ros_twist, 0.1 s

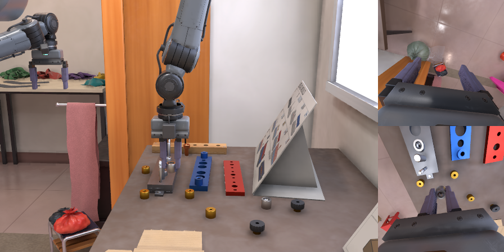R 46 -488 104, 0 0 -100, -11 -99 0, 25. L 457 -76 249, 0 0 -100, 0 100 0, 94. Base. Camera -973 -479 466, 97 -5 -25, -5 -100 0

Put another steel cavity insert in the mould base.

right_twist: {linear: {x: 0.204, y: 0.018, z: 0.075}, angular: {x: 0.00, y: 0.00, z: 0.00}}
right_gripper: {position: 0.000}
left_twist: {linear: {x: 0.000, y: 0.000, z: 0.000}, angular: {x: 0.00, y: 0.00, z: 0.00}}
left_gripper: {position: 0.094}
cmd_vel: {linear: {x: 0.000, y: 0.000}, angular: {z: 0.00}}
